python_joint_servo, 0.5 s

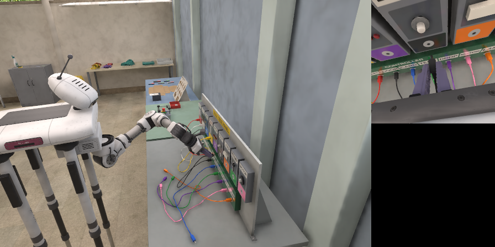R joints -34 106 75 113 112 84 -74, 779 -208 217, 70 -10 -70, -14 -99 0, 13. Torso joints 565. Base. Camera 375 -1157 879, 26 87 -42, 95 -30 -4
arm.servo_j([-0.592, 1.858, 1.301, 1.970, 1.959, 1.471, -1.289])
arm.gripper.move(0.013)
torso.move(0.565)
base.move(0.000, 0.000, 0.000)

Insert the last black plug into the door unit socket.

arm.servo_j([-0.583, 1.849, 1.317, 1.938, 1.977, 1.451, -1.274])
arm.gripper.move(0.000)
